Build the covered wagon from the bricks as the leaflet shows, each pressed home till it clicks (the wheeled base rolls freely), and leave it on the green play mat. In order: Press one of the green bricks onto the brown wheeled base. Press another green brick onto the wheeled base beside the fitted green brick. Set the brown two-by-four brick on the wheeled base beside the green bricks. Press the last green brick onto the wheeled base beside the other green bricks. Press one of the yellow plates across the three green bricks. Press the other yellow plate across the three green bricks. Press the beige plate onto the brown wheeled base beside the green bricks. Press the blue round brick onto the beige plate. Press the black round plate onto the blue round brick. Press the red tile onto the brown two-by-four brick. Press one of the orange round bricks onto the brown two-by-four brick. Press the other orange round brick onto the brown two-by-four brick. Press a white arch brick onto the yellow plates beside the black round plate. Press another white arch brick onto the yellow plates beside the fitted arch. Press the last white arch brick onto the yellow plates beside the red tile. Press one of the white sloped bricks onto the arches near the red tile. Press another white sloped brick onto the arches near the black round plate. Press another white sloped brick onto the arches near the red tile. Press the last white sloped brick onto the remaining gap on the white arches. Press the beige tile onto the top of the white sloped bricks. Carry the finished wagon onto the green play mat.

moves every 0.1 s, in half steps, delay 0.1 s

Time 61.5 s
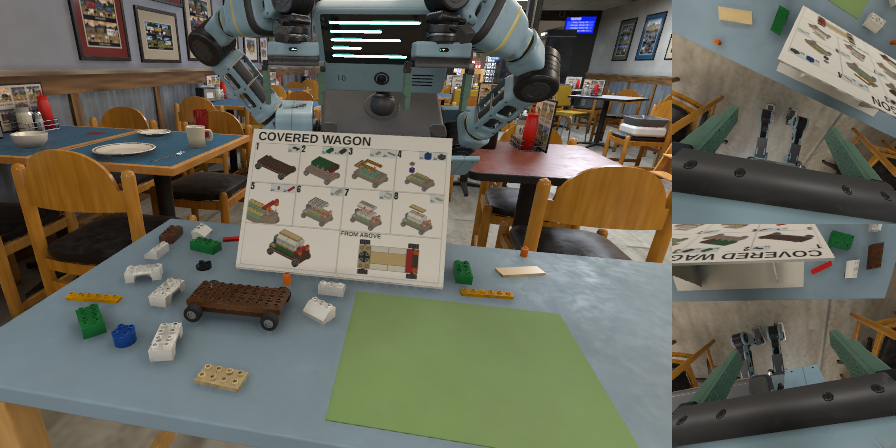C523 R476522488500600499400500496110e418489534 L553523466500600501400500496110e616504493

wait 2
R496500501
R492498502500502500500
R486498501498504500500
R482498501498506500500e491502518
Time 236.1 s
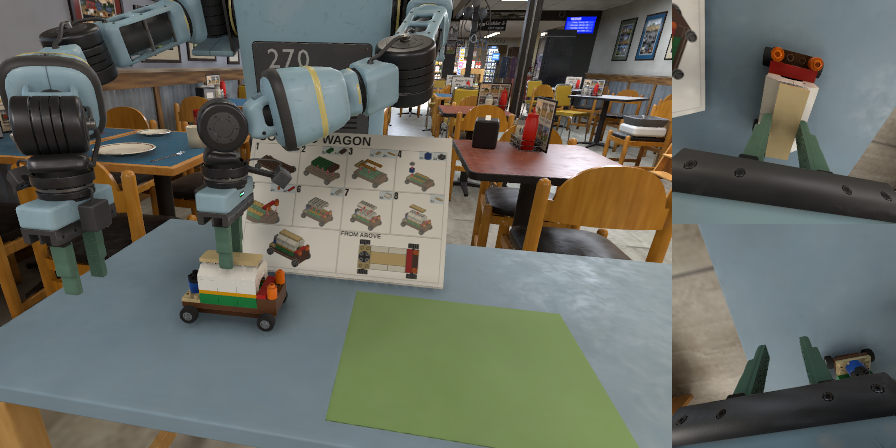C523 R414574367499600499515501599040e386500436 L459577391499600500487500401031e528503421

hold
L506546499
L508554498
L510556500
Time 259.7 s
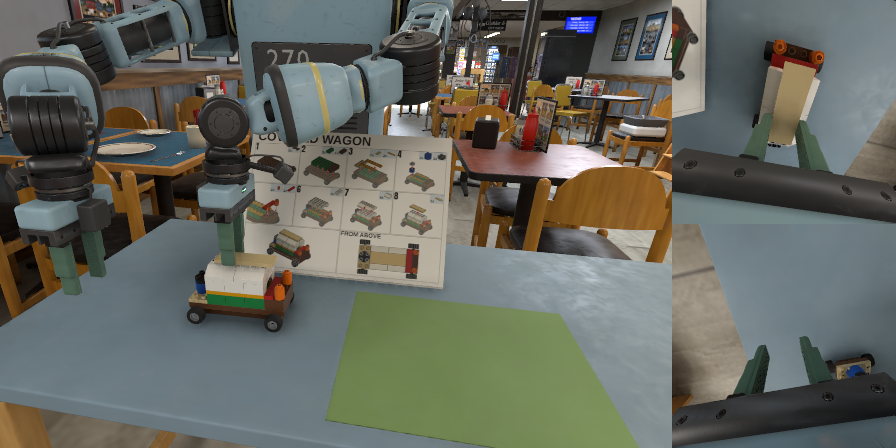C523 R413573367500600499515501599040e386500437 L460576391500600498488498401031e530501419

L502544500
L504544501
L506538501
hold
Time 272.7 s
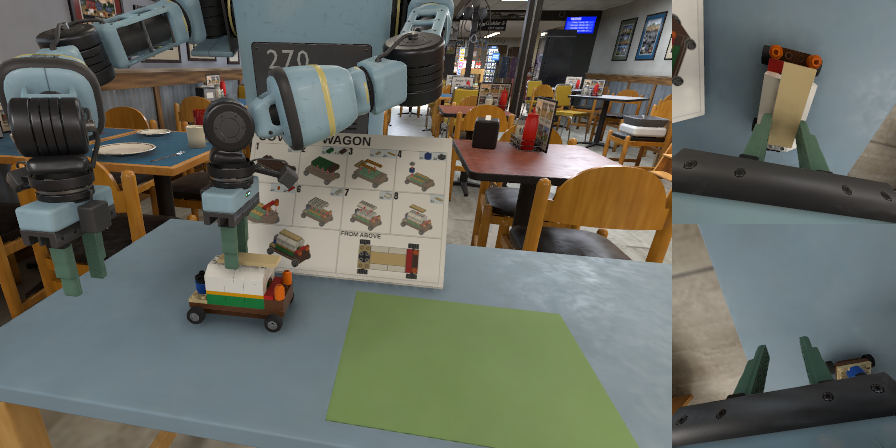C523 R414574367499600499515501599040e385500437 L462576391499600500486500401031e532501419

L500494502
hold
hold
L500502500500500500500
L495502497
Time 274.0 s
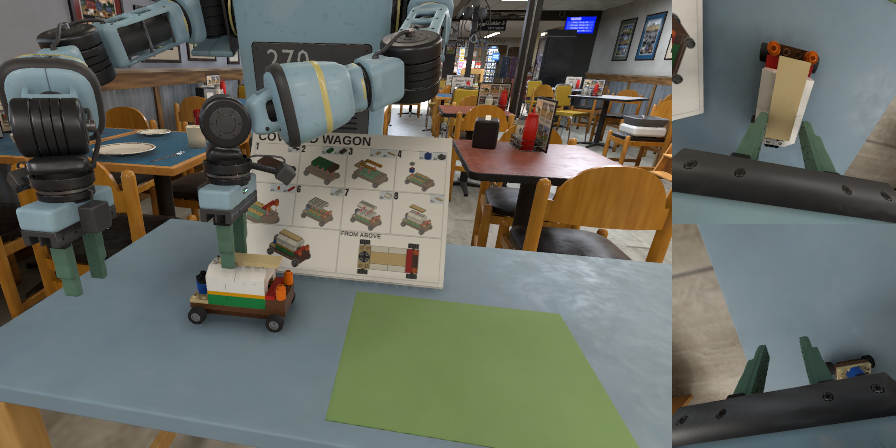C523 R414574367500600499515501599040e386500437 L461576390500600499486499401041e530501419

L500502500500500500460
hold
hold
hold
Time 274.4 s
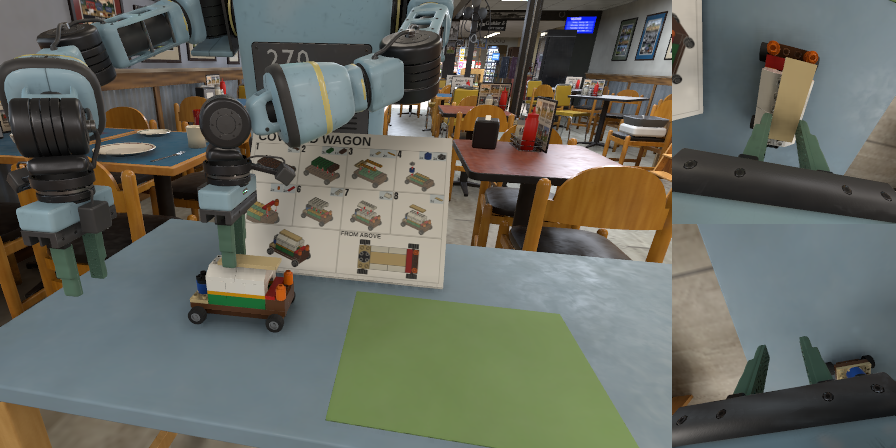C523 R413574367500600499515501599040e386501437 L461576390500600499486499401031e530501419

L500496500
L500490500
L500488500
L502494502
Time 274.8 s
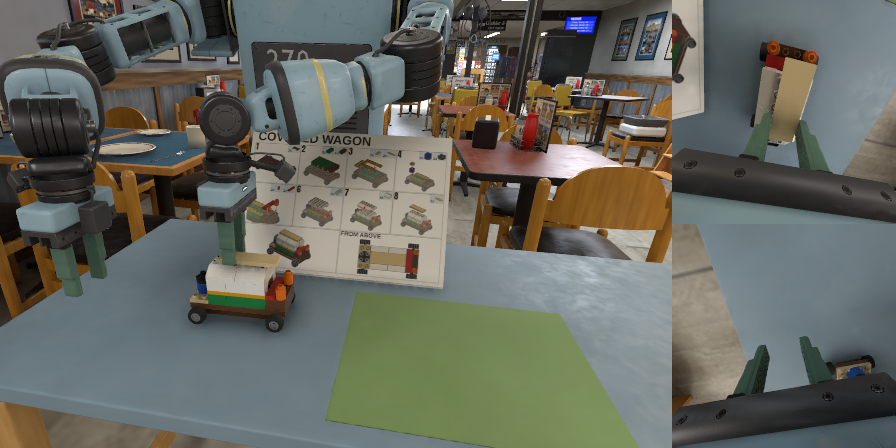C523 R414574367500600499515501599040e386501437 L461574390500600499486499401031e530500419

hold
hold
hold
L505502507500498500500
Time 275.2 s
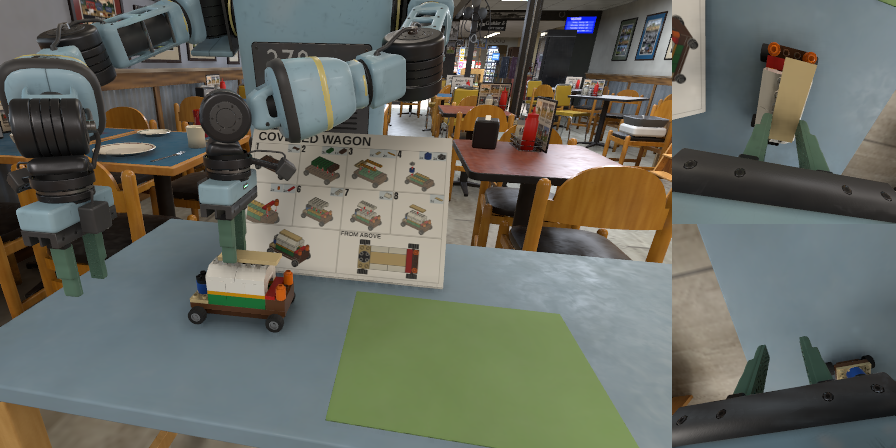C523 R414574367500600499515501599040e386501437 L461574390500600499486499401031e531500419

L511504514
L510508510500498500500
L503510504
L500510500
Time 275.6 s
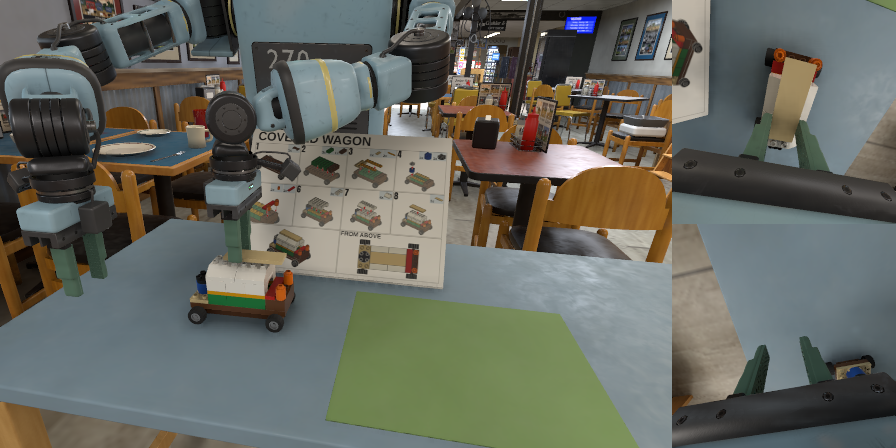C523 R414574367500600499515501599040e386501437 L463575392500600499488499401031e533501418

L500510500
L500506498
L499506496
L499506494
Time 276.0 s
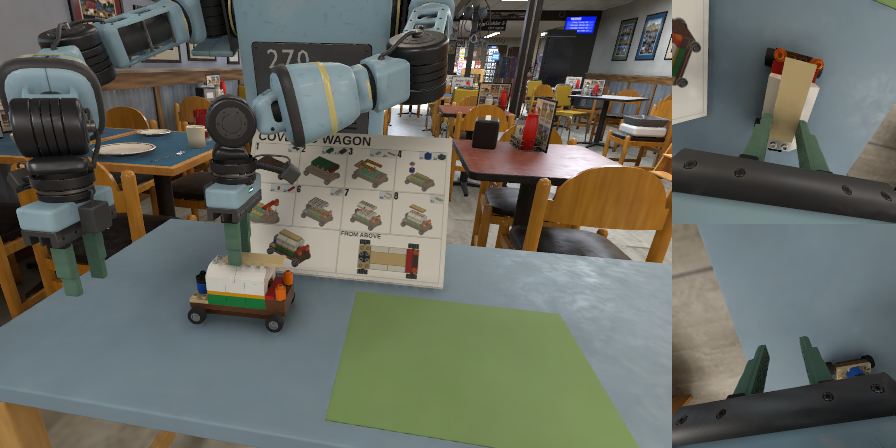C523 R414574367500600499515501599040e386501437 L463576391500600499488499401031e533501419

L501506494
L502508498
L502508500
L502514500
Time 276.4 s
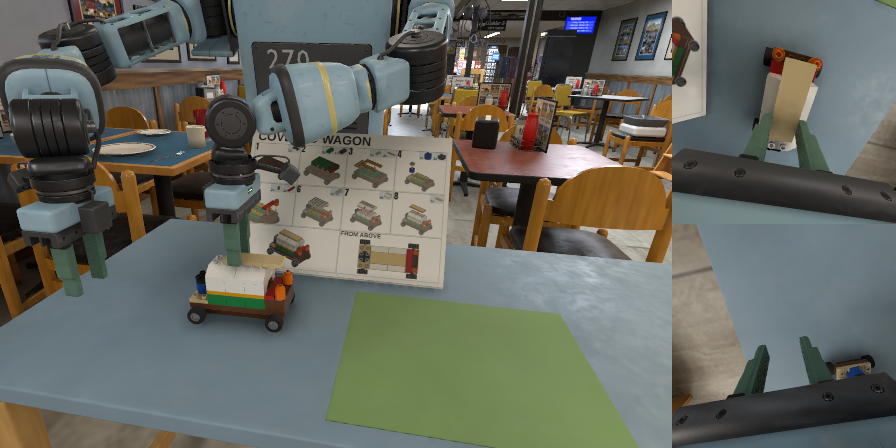C523 R414574367500600499515501599040e386501437 L463576391499600499488499401031e533501419

L502522500
L502534500
L504546499
L506544499
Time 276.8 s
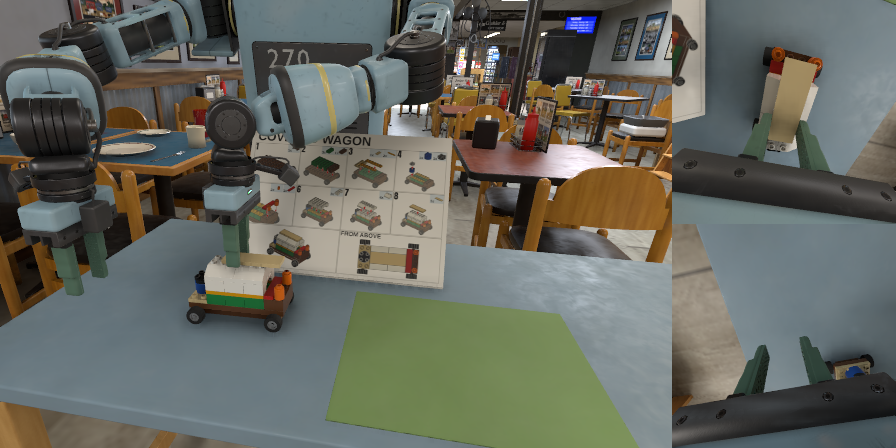C523 R414574368499600499515501599040e386501437 L462577391499600499487499401031e531502419

R499500496 L506538499
hold
hold
hold
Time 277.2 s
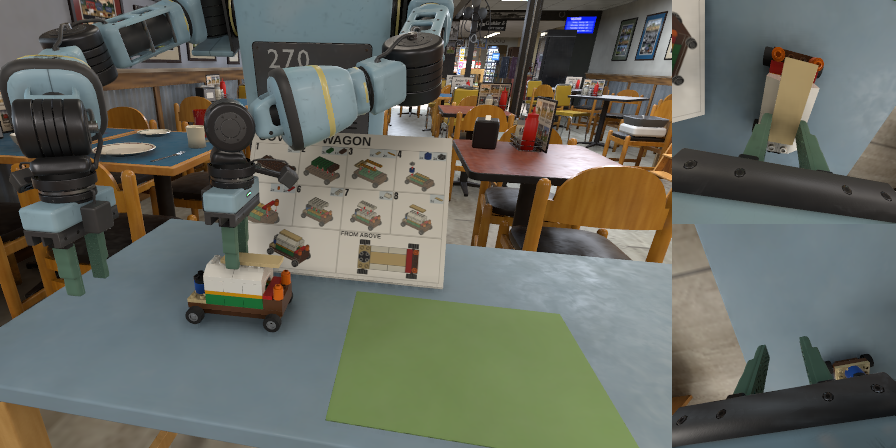C523 R414575368499600499515501599040e386501437 L462577391499600500487499401031e531502419

L508520498
L508504498500498498510
L506502499500500498509
L502500500500500498500
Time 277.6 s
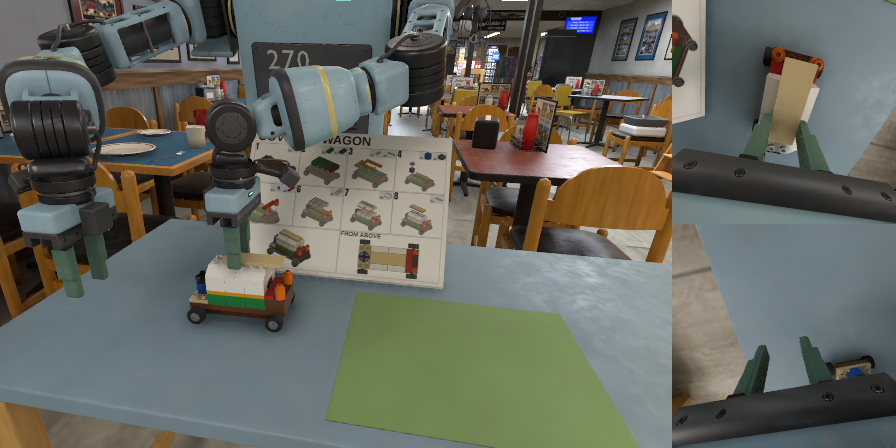C523 R414575367500600499515501599040e385501437 L463577391500600500488500401039e532502419

hold
hold
L500488500
L500480500500500500473
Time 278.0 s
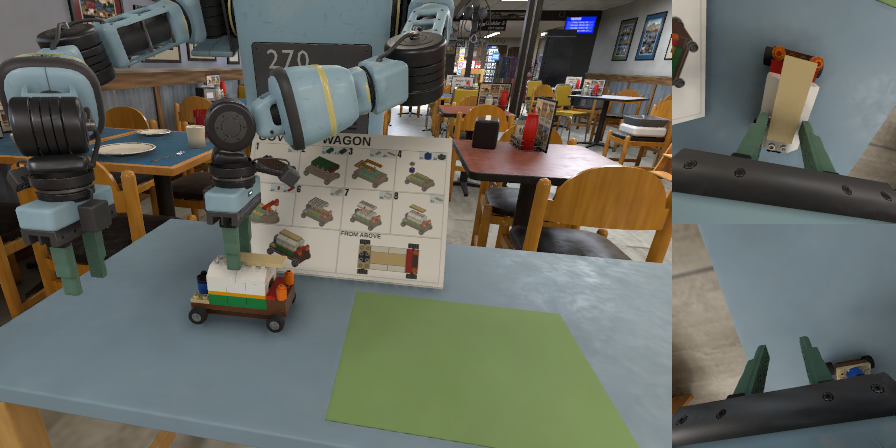C523 R413574367500600499515501599040e385500437 L463577391500600500488500401040e532502419

L500484500
L500496502
hold
hold
L502510500
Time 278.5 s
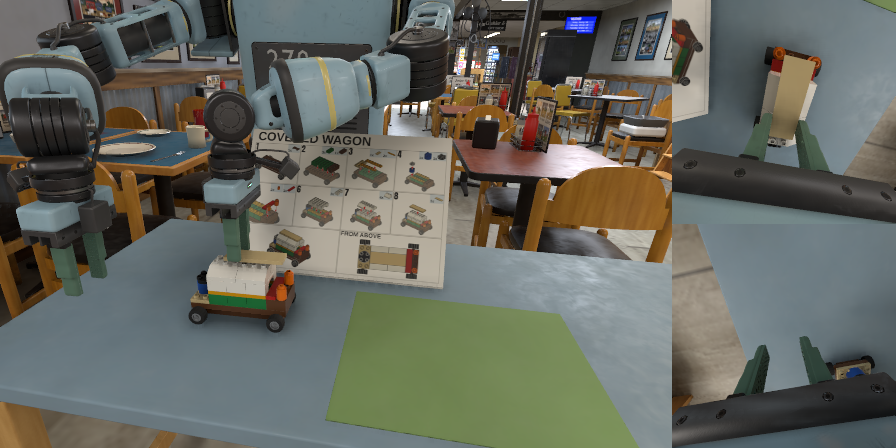C523 R414574367500600499515501599040e386500437 L463574391500600499488499401031e533500418

L502522500
L500536502
L500546500
L504548501
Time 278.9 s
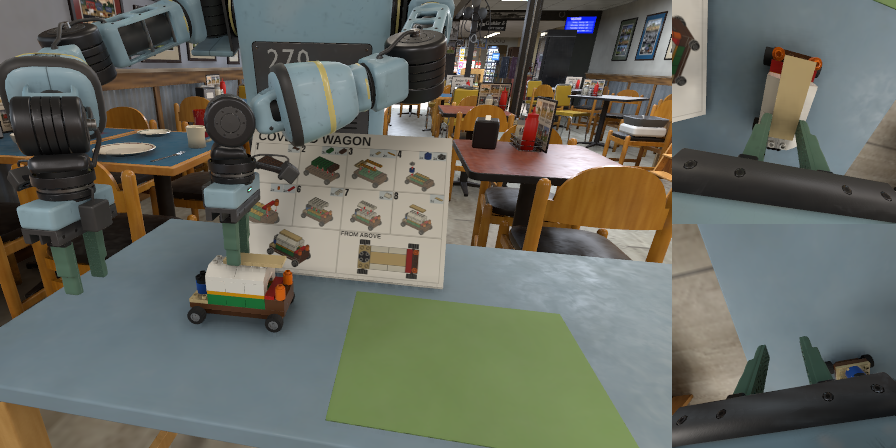C523 R414574368499600499515501599040e386500437 L462577391500600499488499401031e531502419

L499502496
hold
hold
L500502500
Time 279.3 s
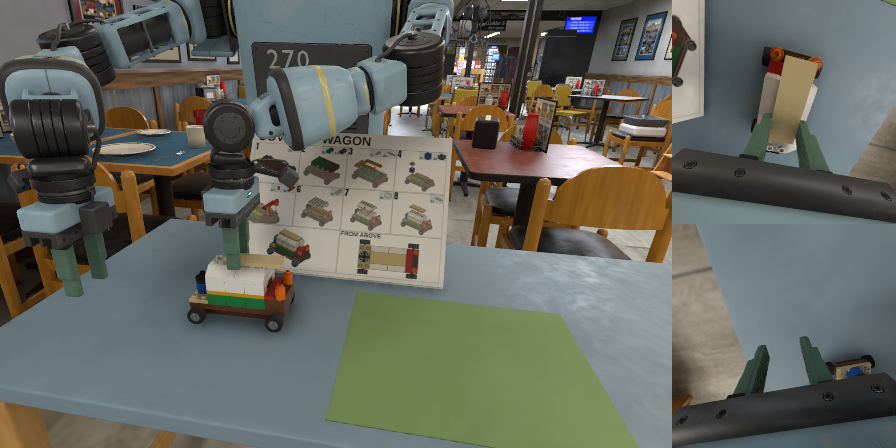C523 R414574367500600499515501599040e386501437 L462577390500600500488500401031e531502419

hold
L500502500500500500518
hold
hold
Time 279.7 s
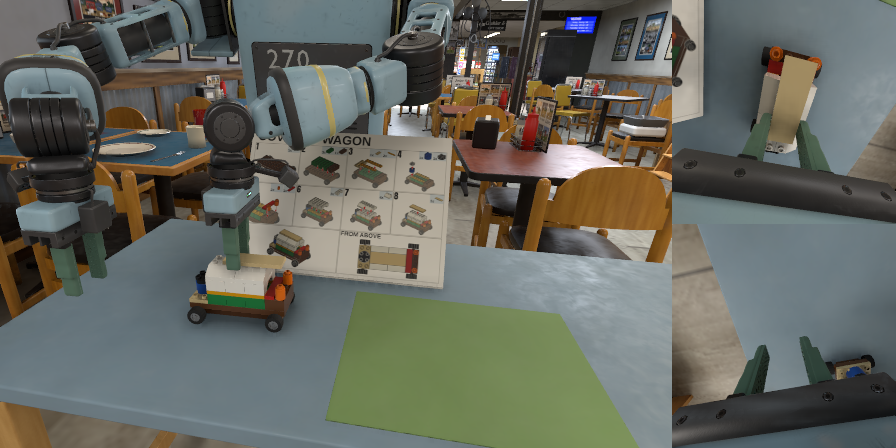C523 R413574367500600499515501599040e386500437 L462577390500600500488500401047e531502419

hold
hold
L508498500
L522492498
